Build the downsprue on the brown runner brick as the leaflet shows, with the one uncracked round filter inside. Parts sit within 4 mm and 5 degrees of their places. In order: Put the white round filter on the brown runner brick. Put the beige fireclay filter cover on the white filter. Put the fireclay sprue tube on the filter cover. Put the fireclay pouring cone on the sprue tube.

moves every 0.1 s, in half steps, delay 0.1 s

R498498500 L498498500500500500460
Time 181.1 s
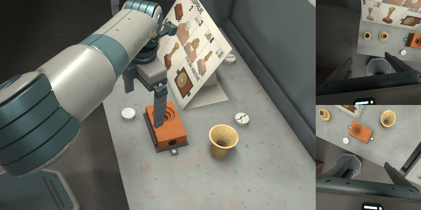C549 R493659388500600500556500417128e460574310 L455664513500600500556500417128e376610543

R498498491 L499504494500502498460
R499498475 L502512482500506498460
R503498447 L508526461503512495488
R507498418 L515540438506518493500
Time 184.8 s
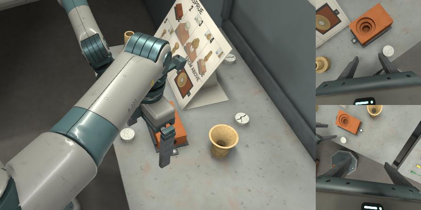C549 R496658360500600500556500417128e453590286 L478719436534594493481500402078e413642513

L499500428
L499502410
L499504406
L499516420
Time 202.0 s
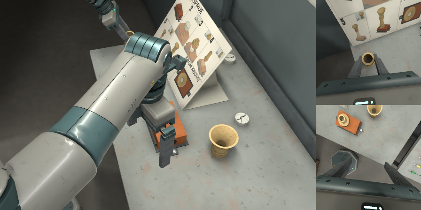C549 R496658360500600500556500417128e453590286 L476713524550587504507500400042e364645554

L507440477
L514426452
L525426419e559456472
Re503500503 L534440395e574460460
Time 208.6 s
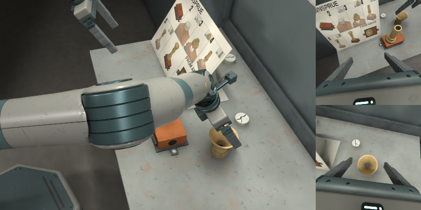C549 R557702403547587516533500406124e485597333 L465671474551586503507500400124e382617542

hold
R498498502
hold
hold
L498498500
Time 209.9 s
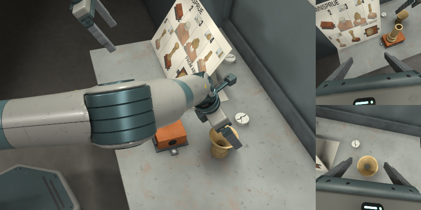C549 R558703403547587516533500406124e486598333 L465671475550586504507500400124e382617542

R498554500
R498552500
R496542501
R496522501
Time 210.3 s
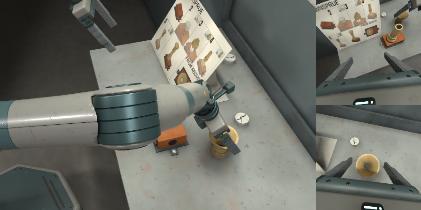C549 R558712403547587516533500406124e488602335 L465671475550586504507500400124e382617542

hold
hold
hold
R498498500500498500460
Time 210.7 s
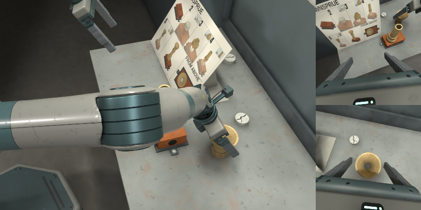C549 R558714403547587516533500406124e488603336 L465671475550586504507500400124e382617542

R498498500500498500460
R498498500500500500475
hold
R496490501
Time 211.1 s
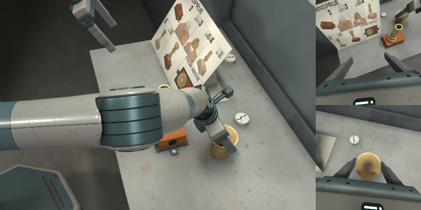C549 R558714403547587517533500406093e488603336 L465671475550586504507500400124e382617542

R496476501
R491452504
R483424511
R464406525
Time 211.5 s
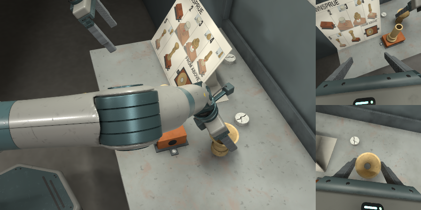C549 R557706404547587517533500406093e487599334 L465671475550586504507500400124e382617542

R444400541e475450501
R432398553e480462496
R432394553e480464496
R434390549e481468492
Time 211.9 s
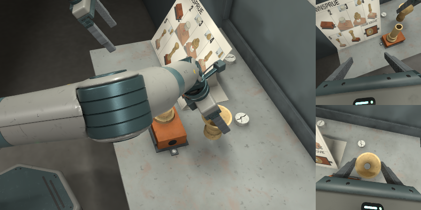C549 R547691411547587516533500406093e482591333 L465671475550586504507500400124e382617542

R435386546e481470494
R429392544e480468500
R416402548e485474503
R403416551e485470513
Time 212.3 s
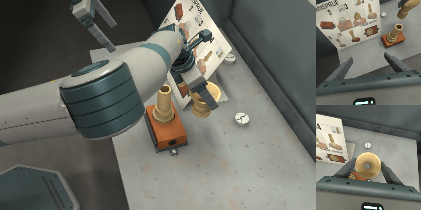C549 R536674419547587516533500406093e478585331 L465671475550586504507500400124e382617542

R393430553e490476520
R391444553e494480527
R394458549e497484532
R412478541e507500532
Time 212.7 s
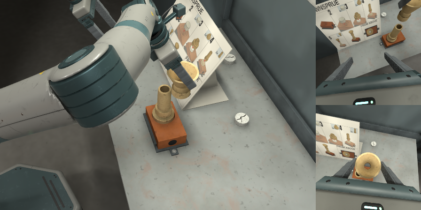C549 R516663428548586516533500406093e476581335 L465671475550586504507500400124e382617542

R437498530e513512525
R464510517
hold
hold
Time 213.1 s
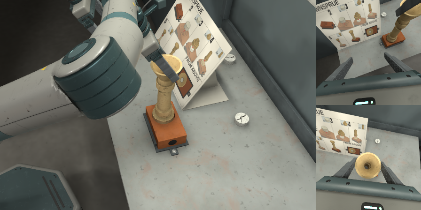C549 R511664431547587516533500406093e478582338 L465671475550586504507500400124e382618542

R494498501
hold
hold
R498508500
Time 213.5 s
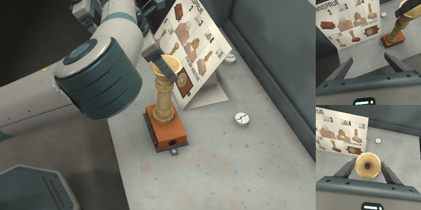C549 R510664431547587516533500406093e478582338 L465671475550586504507500400124e382617542

R500520500
R498528500
R498530500
R496526499
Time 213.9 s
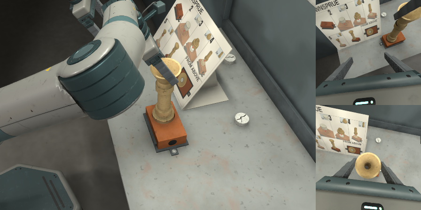C549 R510669431547587516533500406093e479584339 L465671475550586504507500400124e382617542

R496524499
R496516499
hold
hold
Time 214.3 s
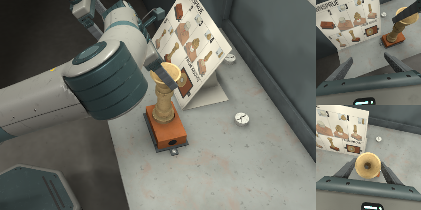C549 R510673431547587516533500406093e480585340 L465671475550586504507500400124e382617542

hold
R498498500500500500536
hold
hold
hold
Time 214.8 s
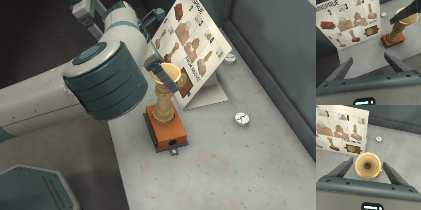C549 R510673431547587516533500406128e480585340 L465671475550586504507500400124e382617542

R498496502
R498484502
R496466499
R493438496e486482489
R486416491e479474481
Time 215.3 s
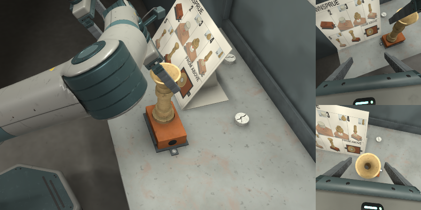C549 R510670431547587516533500406128e479583338 L465671475550586504507500400124e382617542

R462410478e472468469
R438420464
R418444452
R413466447
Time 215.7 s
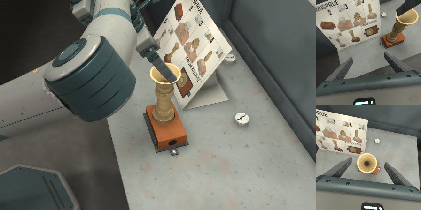C549 R504656427547587517533500406128e473577331 L465671475550586504507500400124e382617542

R424484455
R444492466e487496475
R467496481
hold
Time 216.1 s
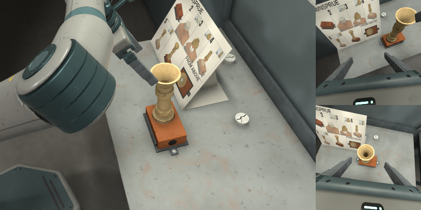C549 R492652420548586517533500406128e469576326 L465671475550586504507500400124e382618542

hold
hold
hold
hold
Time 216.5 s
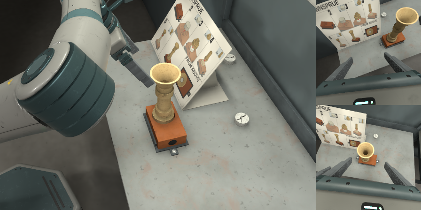C549 R491653419547587516533500406128e469576325 L465671475550586504507500400124e382617542

hold
hold
hold
hold
